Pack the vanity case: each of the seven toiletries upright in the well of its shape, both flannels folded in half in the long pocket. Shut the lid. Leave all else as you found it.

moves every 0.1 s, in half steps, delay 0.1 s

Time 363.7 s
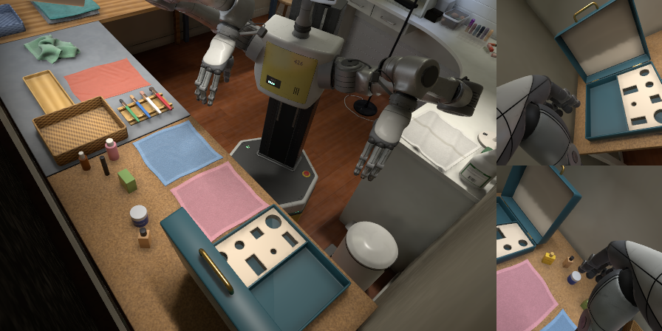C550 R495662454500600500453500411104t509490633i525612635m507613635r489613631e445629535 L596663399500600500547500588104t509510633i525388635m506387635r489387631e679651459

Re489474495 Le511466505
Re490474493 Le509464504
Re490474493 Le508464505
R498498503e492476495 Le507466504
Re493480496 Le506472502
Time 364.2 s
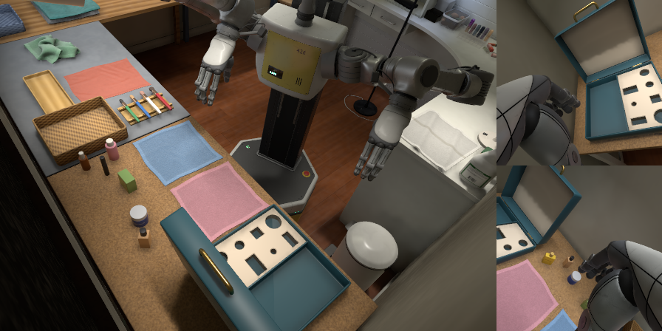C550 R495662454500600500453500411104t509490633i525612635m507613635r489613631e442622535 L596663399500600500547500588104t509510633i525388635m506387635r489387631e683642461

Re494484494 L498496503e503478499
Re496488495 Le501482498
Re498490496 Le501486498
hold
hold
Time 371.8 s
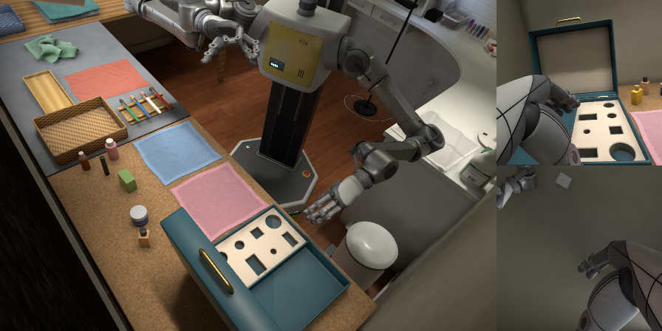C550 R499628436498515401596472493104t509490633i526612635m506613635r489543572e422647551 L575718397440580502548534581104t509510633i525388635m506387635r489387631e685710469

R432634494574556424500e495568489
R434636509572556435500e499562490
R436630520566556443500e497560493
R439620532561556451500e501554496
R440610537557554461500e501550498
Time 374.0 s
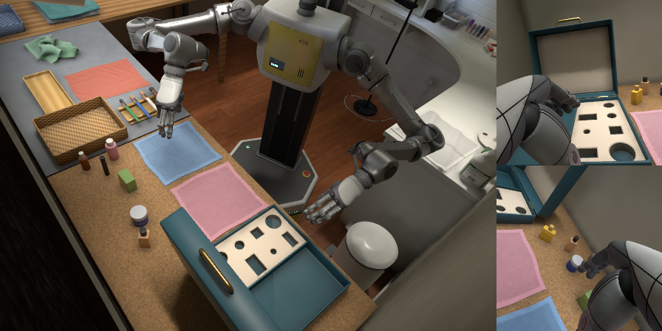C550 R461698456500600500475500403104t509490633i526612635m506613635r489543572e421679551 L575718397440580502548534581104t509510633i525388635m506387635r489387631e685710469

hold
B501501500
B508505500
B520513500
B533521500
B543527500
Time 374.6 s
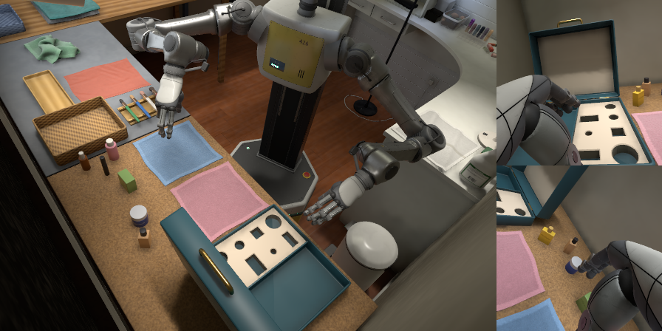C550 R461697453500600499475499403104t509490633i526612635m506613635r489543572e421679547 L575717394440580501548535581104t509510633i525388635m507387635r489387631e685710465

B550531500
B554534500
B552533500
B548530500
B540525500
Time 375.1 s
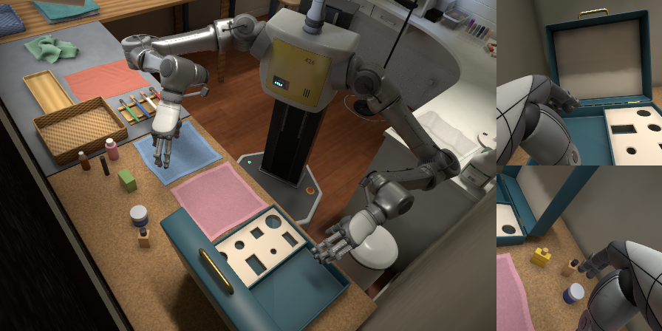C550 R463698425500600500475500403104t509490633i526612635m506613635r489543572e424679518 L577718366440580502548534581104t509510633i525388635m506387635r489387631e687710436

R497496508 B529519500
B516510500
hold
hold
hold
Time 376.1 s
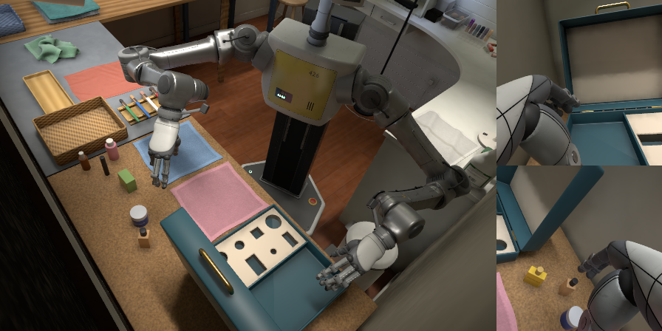C550 R464698407500600500475500403104t509490633i526612635m506613635r489543572e425679503 L578718348440580502548534581104t509510633i525388635m506387635r489387631e689710421

R485498497t501505501i500496501m500496500
R468502486t501509501i500493501m500493500
R451530480t502511500i500490500m500490500
R442560476t501503500i500495500m500495500
R434578476t500503500i500498499m500495500
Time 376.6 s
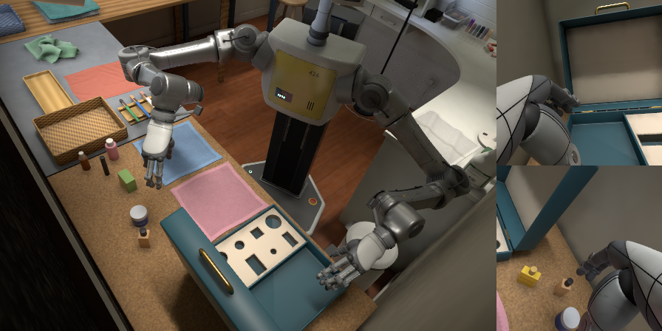C550 R459700405500600500475500403090t510499634i526604636m506606635r489543572e425680504 L579718348440580502548534581104t509510633i525388635m506387635r489387631e689710421

R433578475i500501500m500499500
R435580474t501514501i499495501m500494500r500500498
R440580475t500500499i500499500m500499500r500501500
R456574483t500503500i500498500m500497500
R473564490t499495499m500501500r500500501
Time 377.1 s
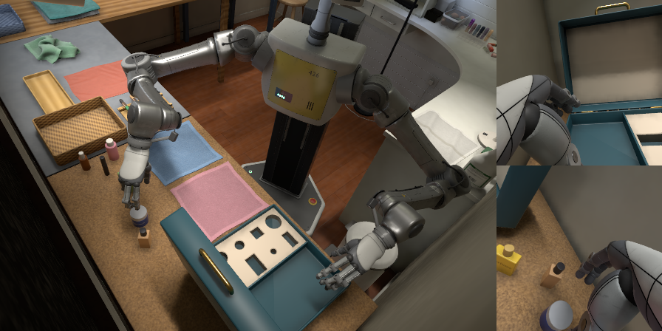C550 R443720398500600501475501403076t511508635i525599636m506599635r489543571e426689506 L578718348440580502548534581104t509510633i525388635m506387635r489387631e689710421

R489538498
R497514501
hold
hold
hold
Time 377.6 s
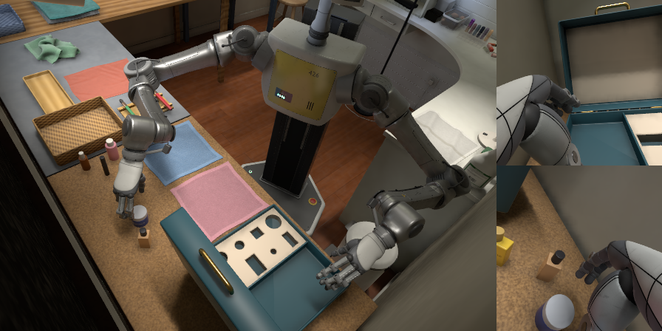C550 R439729396500600500475500403081t511503634i525600636m506600635r489543572e427694507 L578718349440580502548534581104t509510633i525388635m506387635r489387631e689710421

hold
R502498501
R503498502
hold
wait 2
R499524502t501504500i500498499m500497500
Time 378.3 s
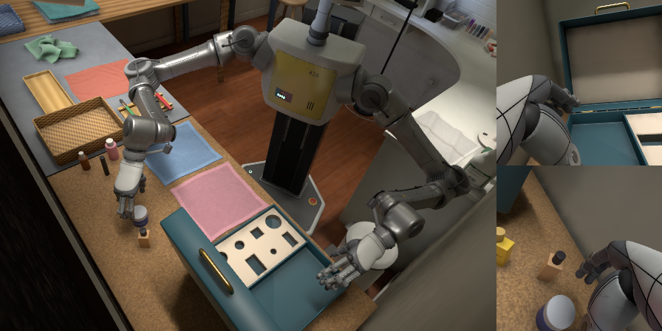C550 R439729396500600500475500403081t511503634i525600636m506600635r489543572e427694507 L578718348440580502548534581104t509510633i525388635m506387635r489387631e689710421

R497550501498500499500t501506500i500495499m500495500
R499564502t501506500i500496500
R502556501t501504500i500495500m500495500
R502534501t500505500m500498500
Rt501518499i500490500m500492499r500500497
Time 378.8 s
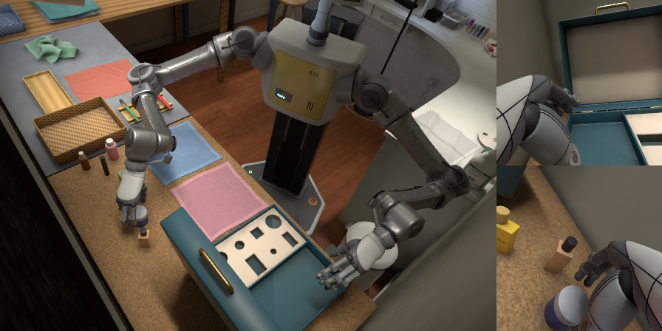C550 R439741396501600500475500403068t512509634i525593635m506594635r489543572e429700508 L578718348440580502548534581104t509510633i525388635m506387635r489387631e689710421

Rt500500501i500499500m500498500r501500500
R501498503t499495500r500500501
hold
Rt500502500i500497500m501498500
Rt501505500i500494500m500495500
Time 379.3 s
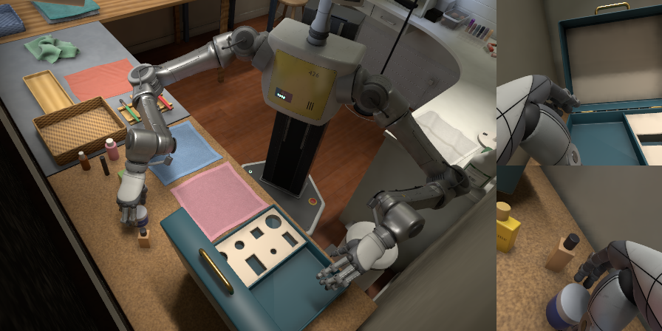C550 R439742396500600500475500403065t512510634i525591635m506591635r489543572e429701508 L578718348440580502548534581104t509510633i525388635m506387635r489387631e689710421

Rt501505500m500495500
Rt501504500i500495500m500495500
Rt501504500i500495500m500495500
Ri500495500m500495500
Rt501504500i500495500m500495500
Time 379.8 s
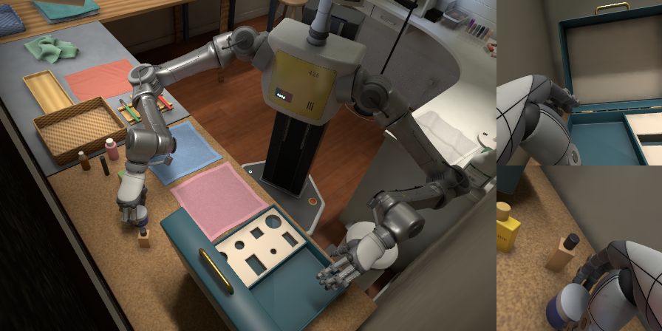C550 R439742396500600500475500403050t513517634i525583635m507584635r489543572e429701508 L578718348440580502548534581104t509510633i525388635m506387635r489387631e689710421

Rt501504500i500501500m500498500
Rt500503500i500499500r500500499
Rt500508499i500496500m500496499r500500497
Rt501513498i499492499m500493498
Rt501513498r500500497
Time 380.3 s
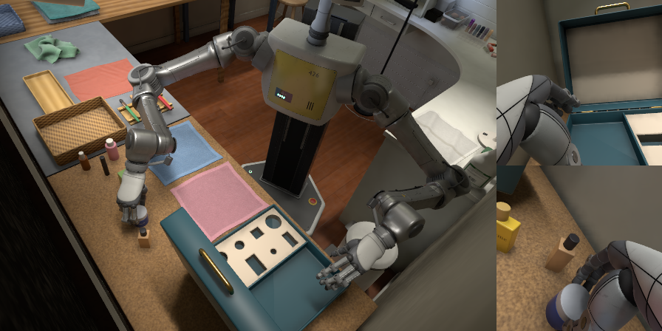C550 R439742396500600499475500403046t513520634i526581636m507581635r489543570e429701508 L578718349440580502548534581104t509510633i525388635m506387635r489387631e689710421

Rt501515498i499492499m500492498r500500497
Rt501515497r500500497
Rt501515497r500500497
Rt501515497r500501497
Rt501515497r500501497
R501494503t501515497r500501497
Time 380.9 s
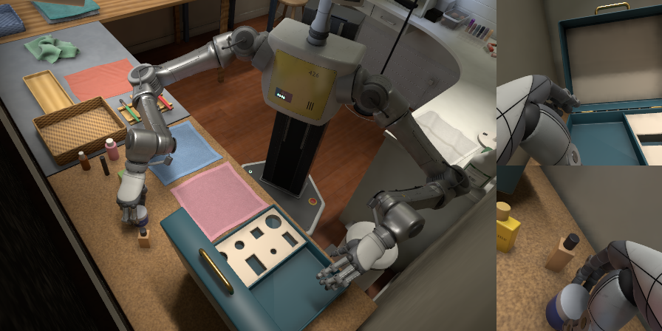C550 R439742396500600500475500403045t514520634i526581636m507581635r489544565e429701508 L578718349440580502548534581104t509510633i525388635m506387635r489387631e689710421

R503468502t501515497r500501497e494478491
R511438502t501514497
R537420502t501514497r500501499
R570424503500496500500t501514498r500501499
R597446501500494500500t501515498
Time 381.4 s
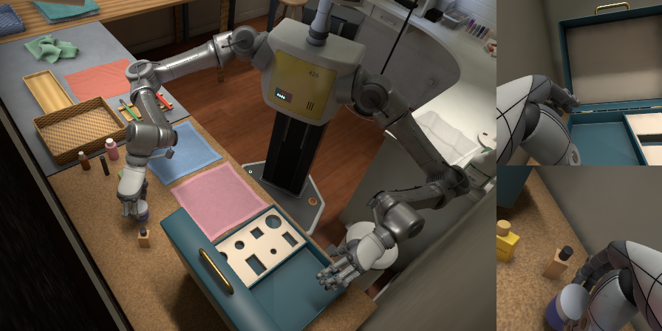C550 R442732396500600499475499403045t514520634i526581636m507581635r489545561e427696507 L578718348440580502548534581104t509510633i525388635m506387635r489387631e689710421

R612470501500494500500t501515498
R618488503500494500500t501515497
R618490503500492500500t501515497
R618492503501492498500t501515497
R618494503501492498500t501515497
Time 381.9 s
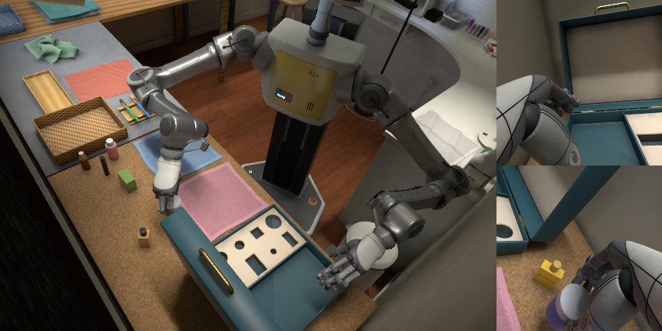C550 R469725396500600499480499402045t514520634i526580636m507581635r489546560e431697497 L578718348440580502548534581104t509510633i525388635m506387635r489387631e689710421

R615494504501492498500t501515497e536512438
R615494504500492500500t500515498e540510435
R615492504500492500500t500515498e545508431
R618492503500492500500t500515498e552508429
R618492503501492498500t500515497
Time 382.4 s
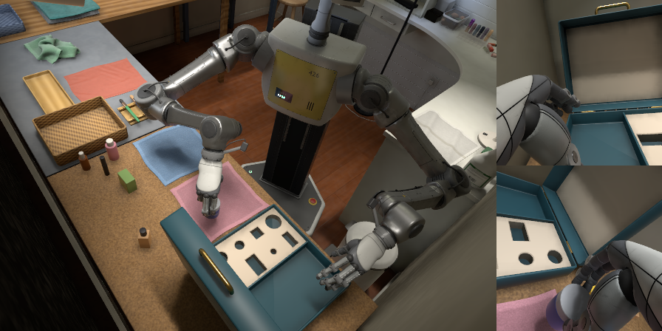C550 R499724396500600499487499401045t514520634i526580636m507581635r489546560e441701481 L579718348440580502548534581104t509510633i525388635m506387635r489387631e689710421

R617494505501492498500t500515497
R615494504501492498500t500515497
R615494504500494500500t500515497
R617498505500494500500t500515497
R609508505498494499500t500515497
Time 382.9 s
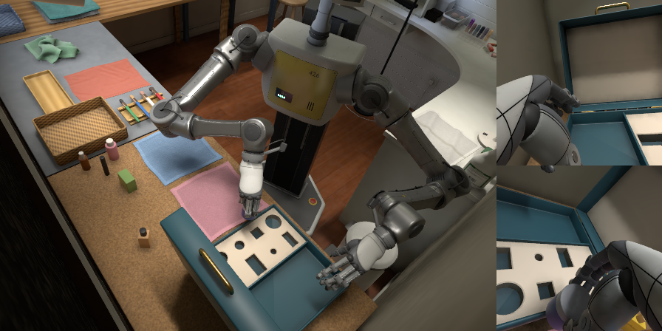C550 R526723397500600500493500400045t514520634i526581636m507581635r489546560e458703463 L579718348440580502548534581104t509510633i525388635m506387635r489387631e689710421

R580528505t500515497i499492498e556514470
R547542505t500515497
R518532502t500515498
R503514502t500515498
Rt500515498
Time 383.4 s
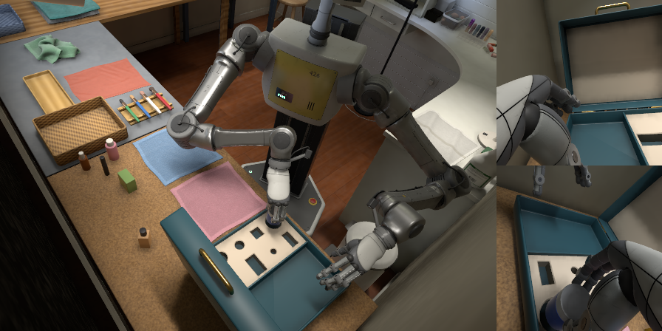C550 R547729397500600500495500400044t514520634i526580635m507580635r489546560e470707456 L579718348440580502548534581104t509510633i525388635m506387635r489387631e688710421

Rt500515497
Rt500515497
Rt500515497
Rt500515497
R498496503t500515497
Rt500515497
Rt500515498
Rt500515498
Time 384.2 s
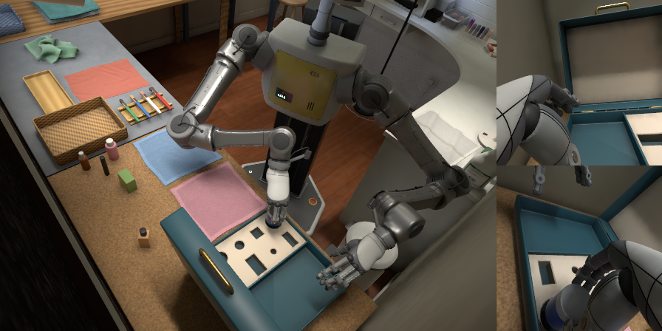C550 R547730397501600499496499400045t514520634i526580635m507580635r489546560e470707456 L579718348440580502548534581104t509510633i525388635m506387635r489387631e688710421

Rt500515498
R501504503502500501500t500515497
R502516501t500515497
R500524500503500499500t500515497
R499526502t500515497
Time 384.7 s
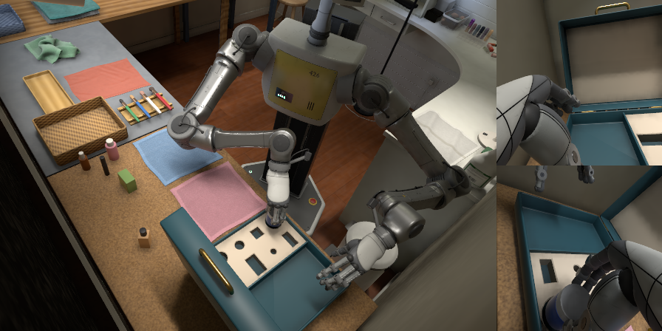C550 R548732397500600500496500400045t514520634i526580635m507580635r489546560e470708456 L579718348440580502548534581104t509510633i525388635m506387635r489387631e688710421

R499526502t500515497
R501532503t500515497
R501528503t500515498
R498514503t500515498
Rt500515498
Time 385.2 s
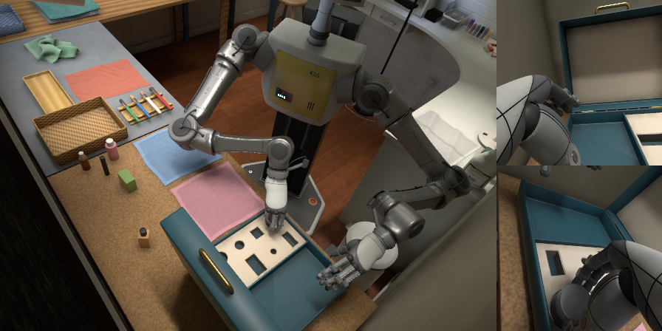C550 R548740397501600501496501400045t513519634i526580635m507580635r489546560e471712459 L579718348440580502548534581104t509510633i525388635m506387635r489387631e688710421

Rt500516497
Rt500516497
R501500503t500508499i500496500m500497500
Rt500499500i500499500m500499500
Ri500501500m500501500
hold
R499498502t500499500i500501500m500501500
R499498502i500502500m500501500
Rt499496500i500505500m500505500r500500501
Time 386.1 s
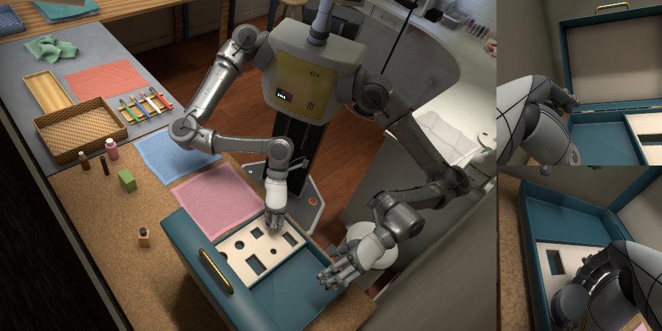C550 R548740397501600501496501400049t513517634i526582635m507582635r489546560e470712459 L579718348440580502548534581104t509510633i525388635m506387635r489387631e688710421

Rt499495500i500506500m500507500r500498505
Rt499497500i500505500r500499506
Rr500499506
Rr500499506
Rr500499505
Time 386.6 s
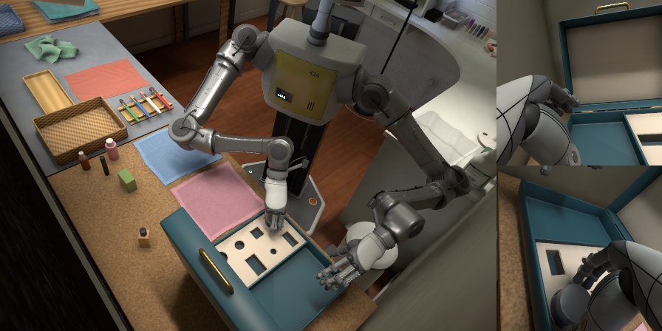C550 R548740397501600501496501400059t512513634i526588635m507589635r489545566e470712459 L579718348440580502548534581104t509510633i525388635m506387635r489387631e688710421

Rr500499503
hold
hold
R492470504
R478444507e482466491
R444442516499504502500
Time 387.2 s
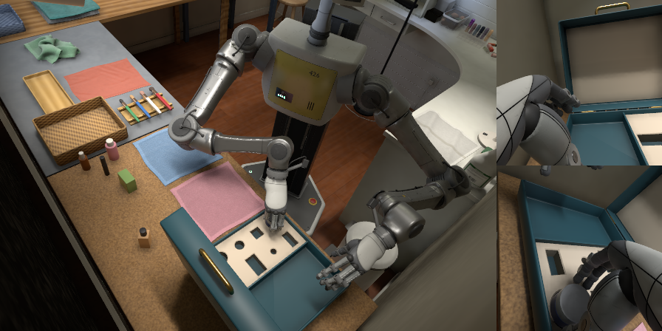C550 R547738397501600501495501400060t512513634i526588635m507589635r489543571e470711459 L579718348440580502548534581104t509510633i525388635m506387635r489387631e688710421

R409458526501510503500
R388476532500514500500
R384486534500518500500
R385490533500520500500
R385492533502522501500e433488569
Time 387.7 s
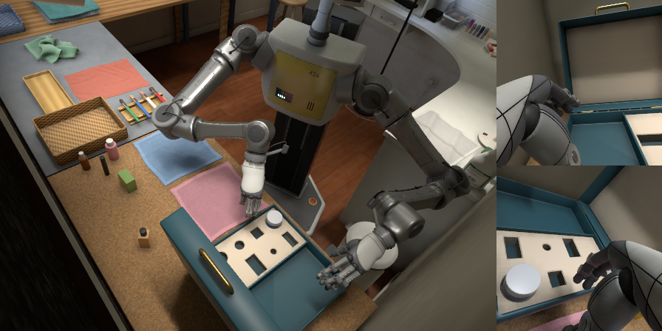C550 R525728403500600500487500401060t512513634i526588635m507589635r489543571e455707468 L578718349440580502548534581104t509510633i525388635m506387635r489387631e688710421

R384492531502524501500e436486573
R384492531501524503500e443488573
R385492533499524502500e445486576
R385492533499526502500
R385492533500526500500
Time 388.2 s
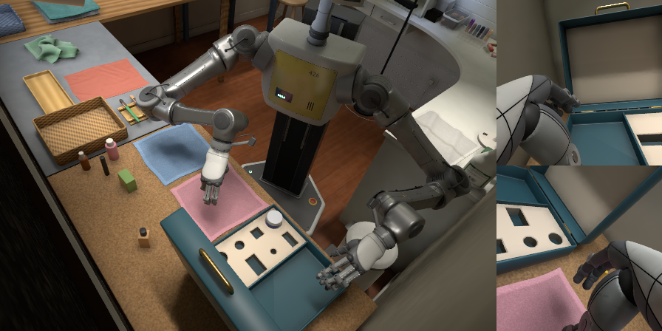C550 R496727410500600500467500406060t512513634i526588635m507589635r489543571e439705488 L579718348440580502548534581104t509510633i525388635m506387635r489387631e689710421

R385492533502526501500
R385492533501524503500
R385492533499524502500
R385492533499524502500e470472578
R385492533499524502500e476466570
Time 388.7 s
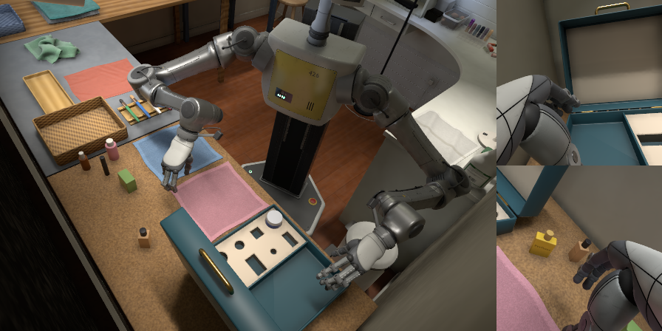C550 R467725418500600500447500415060t512513634i526588635m507589635r489543571e428700508 L578718348440580502548534581104t509510633i525388635m506387635r489387631e689710421

R385490533499524502500
R385492533500522500500
R385496533500520500500
R389502530499518502500
R406514527499512502500
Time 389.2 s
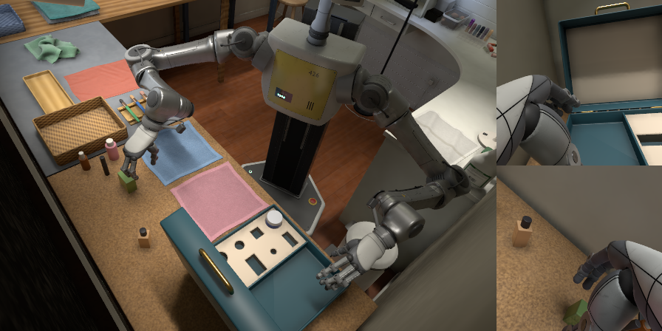C550 R437723426501600500431501428060t512513634i526588635m507589635r489543571e423692526 L578718349440580502548534581104t509510633i525388635m506387635r489387631e689710421

R431524522501508503500
R463520512
R488506504499502502500
hold
hold
